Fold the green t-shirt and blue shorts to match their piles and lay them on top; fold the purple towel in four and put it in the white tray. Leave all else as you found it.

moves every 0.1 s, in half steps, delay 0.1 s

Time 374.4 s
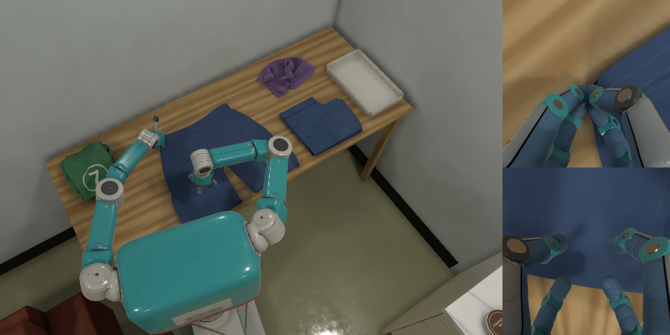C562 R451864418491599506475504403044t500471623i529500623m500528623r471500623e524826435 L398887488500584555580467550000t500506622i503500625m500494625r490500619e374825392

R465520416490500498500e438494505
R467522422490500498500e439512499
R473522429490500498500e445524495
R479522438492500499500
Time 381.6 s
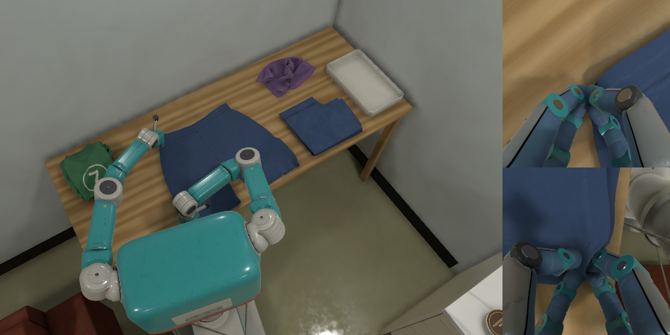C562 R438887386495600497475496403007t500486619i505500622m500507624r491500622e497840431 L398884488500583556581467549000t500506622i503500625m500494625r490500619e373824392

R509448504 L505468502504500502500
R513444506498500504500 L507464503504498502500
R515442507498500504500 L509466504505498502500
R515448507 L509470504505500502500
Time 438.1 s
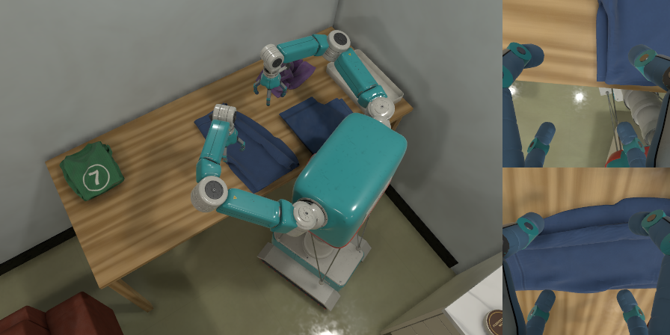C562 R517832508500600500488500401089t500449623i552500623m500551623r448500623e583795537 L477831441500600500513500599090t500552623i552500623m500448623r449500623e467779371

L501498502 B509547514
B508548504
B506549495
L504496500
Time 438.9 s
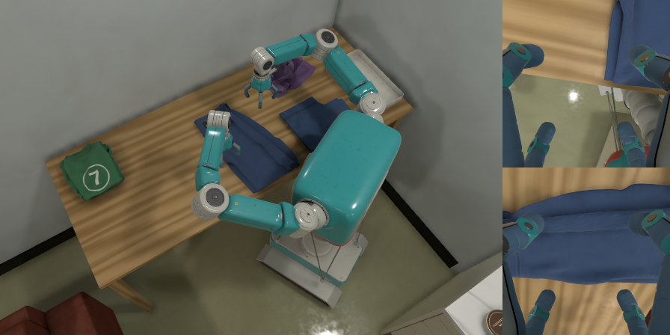C562 R510832505500600500494500400089t500449623i552500623m500551623r448500623e571795539 L473831437500600500507500600090t500552623i552500623m500448623r449500623e468779364

hold
R501502497 L508502502 B500500499
R500506496502500499500 L515506503502500499500
R499514494503500496500 L523512509503500496500
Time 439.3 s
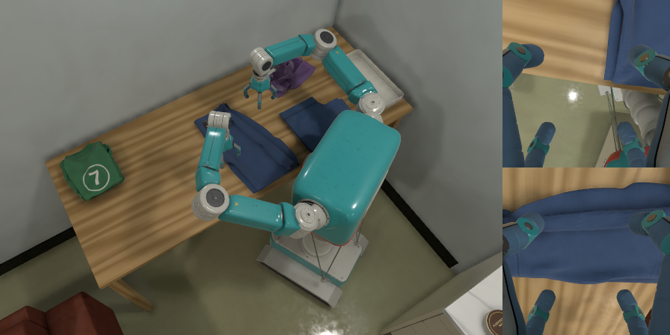C562 R509833504500600500495500400089t500449623i552500623m500551623r448500623e570795539 L474832436500600500505500600090t500552623i552500623m500448623r449500623e469779364

R497518504504502495500 L531520520504502495500
R495530503505502493500 L536530526505502493500
R492532493508500494500 L545532521507500492500
R486534487508498494500e474502480 L550536517508498494500
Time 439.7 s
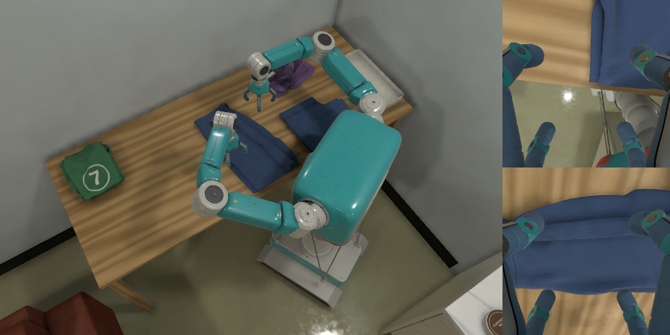C562 R509838505505600504493504400089t500449623i552500623m500551623r448500623e569797538 L481838442504600503508496600090t500552623i552500623m500448623r449500623e468781367

R481540490507498492500e474494477 L550540521507498492500
R482540492507500492500e472502477 L552542525507500492500
R485540492507500492500e473512478 L553540526509500491500
R489542492507500492500 L554542525509500491500
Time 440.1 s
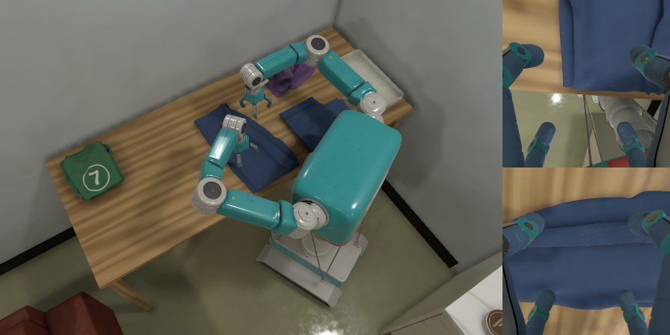C562 R505847504511599509494510401089t500449623i552500623m500551623r448500623e563798533 L492847447510599509507491599090t500552623i552500623m500448623r449500623e466784372

R486540491508500494500 L553540526509500491500
R486540491510500493500 L553540526507500492500
R487540493507500492500 L553540526507500492500
R487540493507500492500 L554542525509500491500
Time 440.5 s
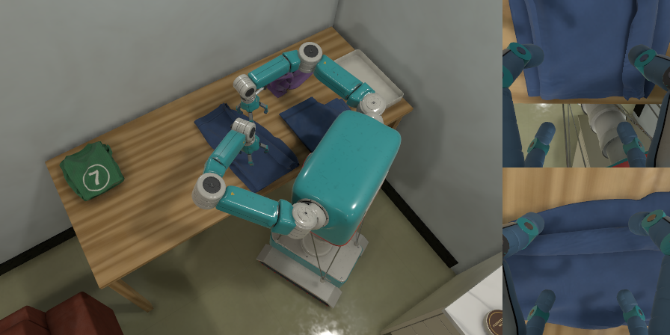C562 R502856502517597515495516401089t500449623i552500623m500551623r448500623e557802529 L503856453517598514506485599090t500552623i552500623m500448623r449500623e465790379

R487540493507500492500 L554542525509500491500e503524535
R486540491509500491500 L554540525507500492500
R487540493508500494500 L553540526508500494500
R487538493508500494500 L550538526508500494500
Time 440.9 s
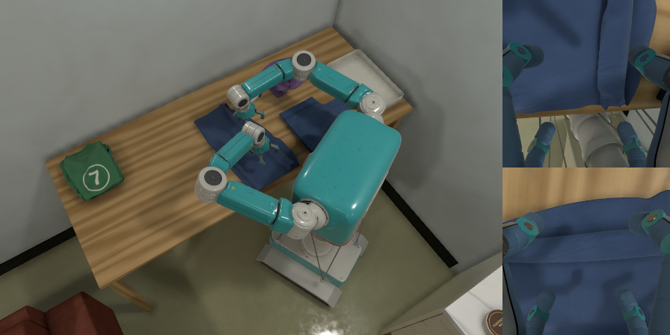C562 R499866501523595520496522402089t500449623i552500623m500551623r448500623e551807523 L515866459523595519505479598090t500552623i552500623m500448623r449500623e466796387

R488532495508500494500 L546534523507500492500
R490528494506500494500 L539530518505500493500
R493522495504500495500 L531524515504500495500
R495516496503500496500 L524516510505500497500
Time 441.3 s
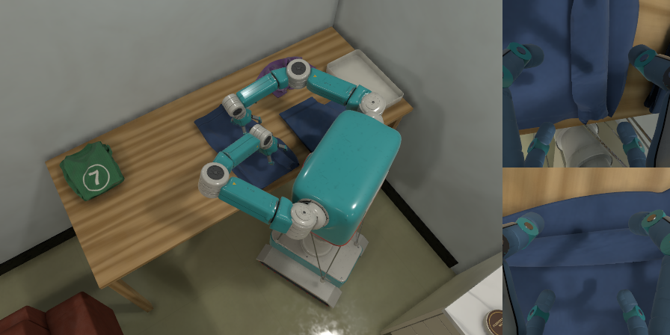C562 R496873500528593525497526404089t500449623i552500623m500551623r448500623e547812516 L524873463528593524503475597090t500552623i552500623m500448623r449500623e468802394

R498510496 L517510507504500498500
R499504498502500499500
hold
hold
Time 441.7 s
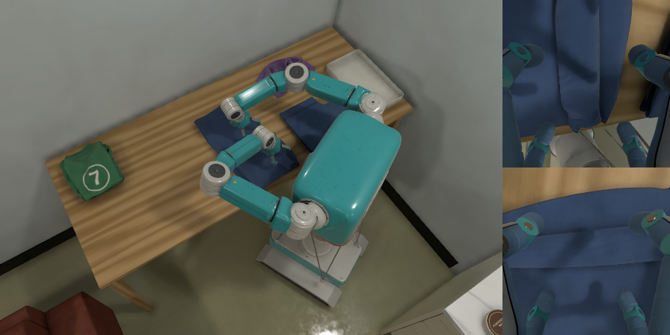C562 R496876500529592526497528404089t500449623i552500623m500551623r448500623e545814514 L527875465529592525503473596090t500552623i552500623m500448623r449500623e468805397

hold
R502500499 L502500499
R502504499 L502504499
R502510499 L502510499
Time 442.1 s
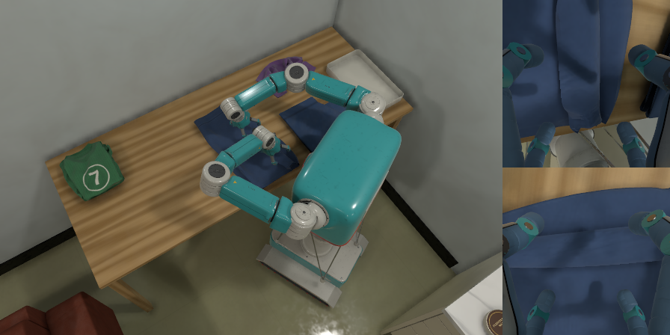C562 R496876500529592526498528404089t500449623i552500623m500551623r448500623e545814513 L527876465529592525503473596090t500552623i552500623m500448623r449500623e468805397

R502512499 L503514501
R503516501 L503518501
R504520503 L504520503
R505522502 L506520503
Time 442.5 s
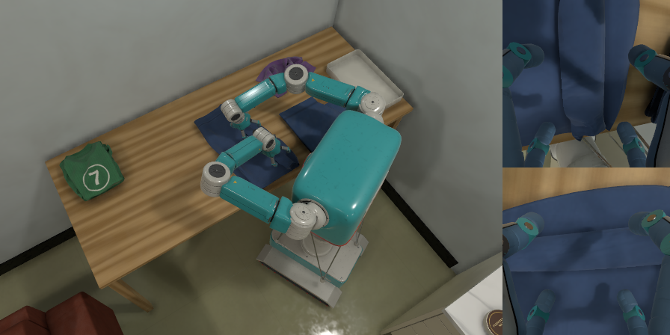C562 R496880500529592526498528404089t500449623i552500623m500551623r448500623e545816513 L527880465529592525503473596090t500552623i552500623m500448623r449500623e469807397

R505522502 L506520503
R506520503 L506520503
R507520505 L507520505
R508518507 L511520508
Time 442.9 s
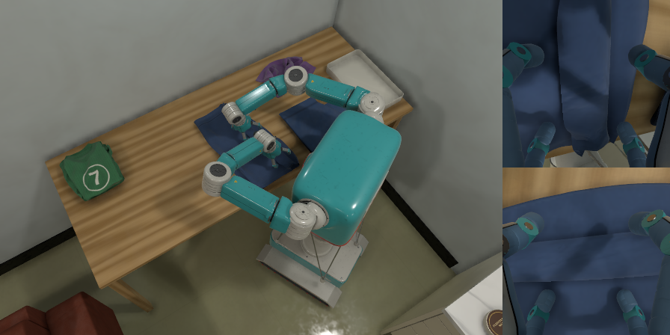C562 R497885501529592526498528404089t500449623i552500623m500551623r448500623e546819514 L528885466529592525503473596090t500552623i552500623m500448623r449500623e469810399

R512516510e508502511 L514516509
R516508512 L515508510
R520508516 L518506513
R521508518m500501501 L520504516i499500500
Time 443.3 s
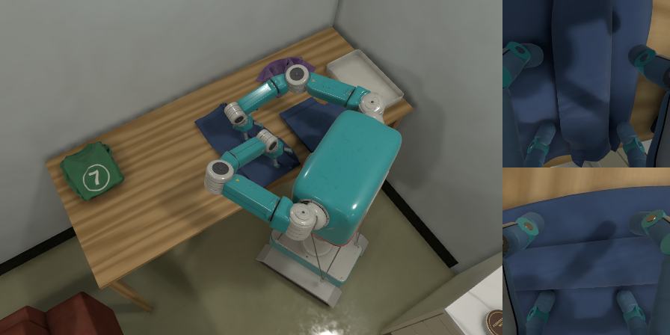C562 R499887503528592525497527404089t500449623i552500623m500551622r448500623e547819516 L531887468529592525503473596090t500552623i552500623m500448623r449500623e471812402

R524506519 L521504518e514502522
R522506520 L520504516
R521508518 L518504513
R516508514m500501501 L515504510
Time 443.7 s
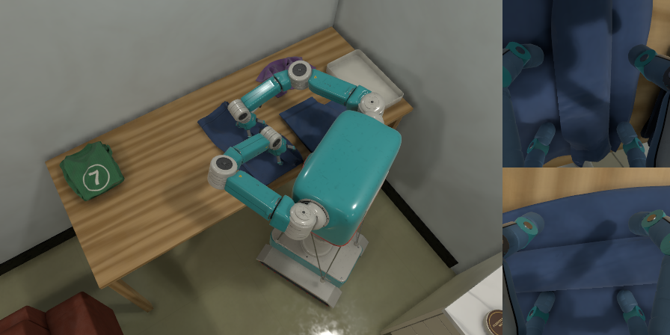C562 R502887506528593525497527404090t500449623i552500623m500551623r448500623e550819521 L535887471528593525503473596090t500552623i552500623m500448623r449500623e474812407

R513506511r501500501 L511504508
hold
hold
R506508503
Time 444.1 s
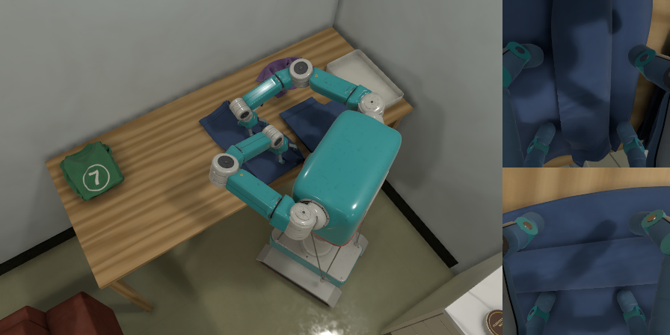C562 R504887507528593525497526404090t500448623i552500623m500552623r448500623e552819523 L536887472528593525503473596090t500552623i552500623m500448623r449500623e475812409

Lm500500501
hold
R506504503m500501501 L503502501
R505500504 L503498501
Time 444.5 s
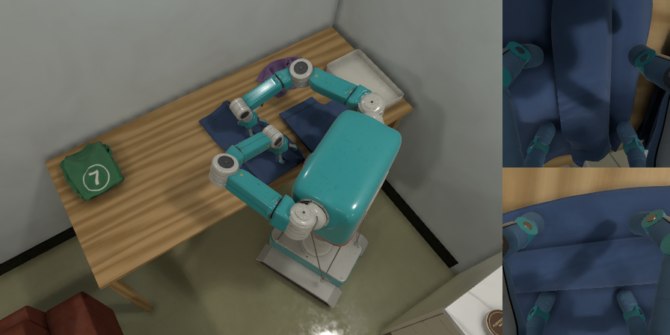C562 R504887507528593525497527404090t500448623i552500623m500552623r448500623e552819523 L536887472528593525503473596090t500552623i552500623m500448623r449500623e475812409

R505496504 L503496501i499500501
R505494502 L503494501
R506494503 L505494502
R510496506 L510494506
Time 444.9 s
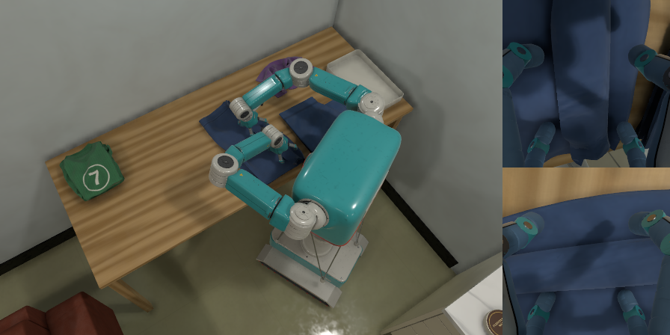C562 R504886508529592525498527404091t500448623i552500623m500553624r448500624e552818523 L536886473529592525503473596090t500552623i552500624m500448624r449500623e475812408

R515496510 L516496512
R519498515m500499500 L519498515
R521498518 L522498516
R523498517m500499499 L522496516i500500499
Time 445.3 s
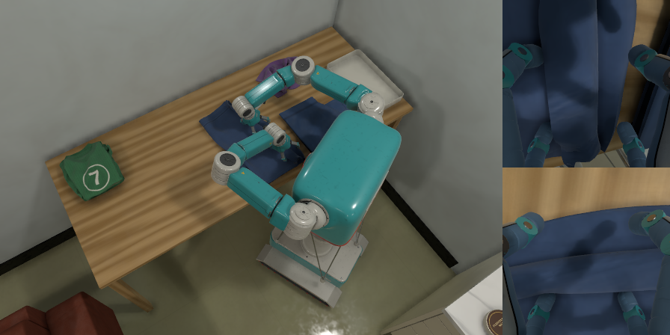C562 R507886510529592526498528404091t500449623i552500623m500553624r449500624e554818526 L539886475529592525503473596090t500552623i551500624m500448624r449500623e477812411

R520496517m500499499 L520496517m500500499
R517492516m500499499 L517494516
R516488512 L516490512i501500500
R516486509 L515484510
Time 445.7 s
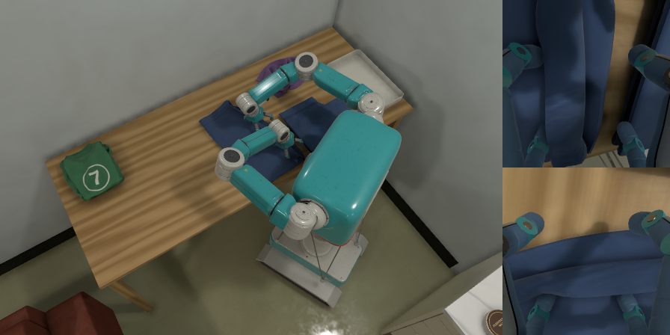C562 R511885514529592526498528404090t500448623i552500623m500551623r449500624e557817530 L543886479529592525503473596090t500552623i551500623m500448623r449500623e480813415

R514484509 L515484510
R512484510 L515484510
R511484508 L511486508
R510486506e508484507 L507486505
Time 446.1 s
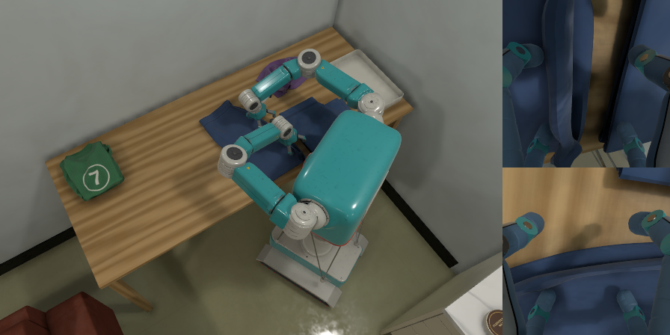C562 R514883516529592526498528404089t500448623i552500623m500551623r449500624e560815533 L546883481529592525503473596090t500552623i552500623m500448623r449500623e482812417

R506488503 L506488503
R504492503 L505492502
R503496501
L503496501
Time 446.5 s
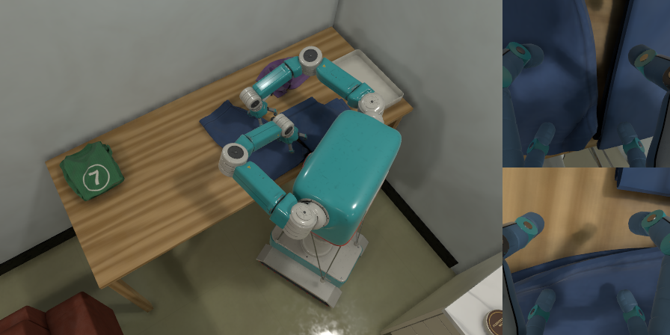C562 R515881517529592526498528404089t500448623i552500623m500551623r449500624e561813534 L547881482529592525503473596090t500552623i552500623m500448623r449500623e483810418

hold
L502498499
hold
hold
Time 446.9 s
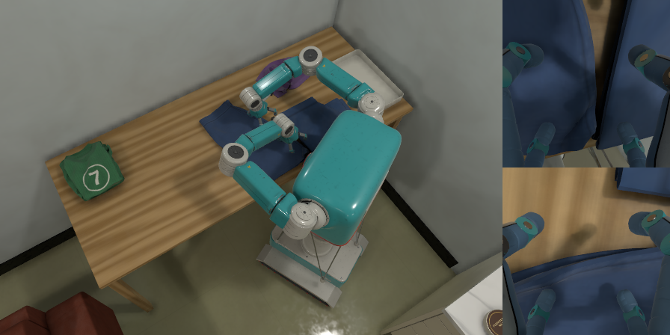C562 R515881517529592526498528404089t500448623i552500623m500551623r449500624e561813534 L547881482529592525503473596090t500552623i552500623m500448623r449500623e484810418

hold
hold
hold
R503488496497502504500t500508500i491500500m500491500r507500499 L499488494498500501500t500492500i492500500m500509500r508500500
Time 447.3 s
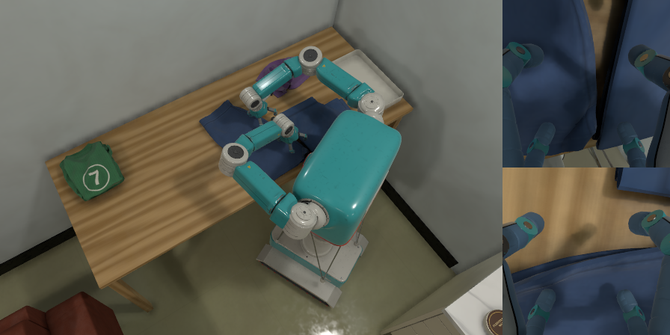C562 R515881517529592526498528404089t500448623i552500623m500551623r449500624e561813534 L547881482529592525503473596090t500552623i552500623m500448623r449500623e484810418

R506476494496504505500t500512500i488500500m500487500r511500499 L497476490497502504500t500488500i488500500m500513500r511500500
R511462492495504507500i488500500m500487500r511500500 L494460485495506507500i488500500m500513500r511500500
R514454488492506511500t500509500i488500500m500488500r512500500 L490452481491506509500t500492500i488500500m500512500r512500500
R517452484489508513500t500503500i494500500m500495500r506500500 L481452476489508513500t500499500i498500500m500502500r502500500
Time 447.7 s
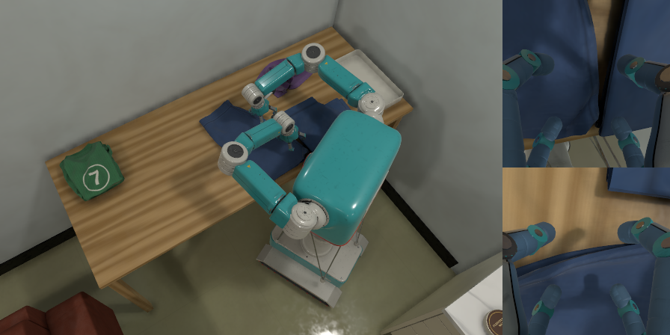C562 R516876516526594522494524403066t500460623i540500623m500539623r459500623e564811536 L546875480526594522507476597067t500541623i541500623m500460623r459500623e483807417

R520460483489508513500t500516496i477500494m500478494r523500494 L474460473488510516500t500489498i485500497m500515497r516500497
R523476479490506512500t500505500i496500500m500497500r504500500 L465476473490506512500t500496500i497500500m500503500r504500500
R525490478492504511500t500513497i482500495m500483495r517500495 L456490473493502508500t500497500i498500500r502500500
R524498476493502508500t500497501i507500502m500507502r494500502 L448498475493502508500t500487496i482500494m500517495r518500494
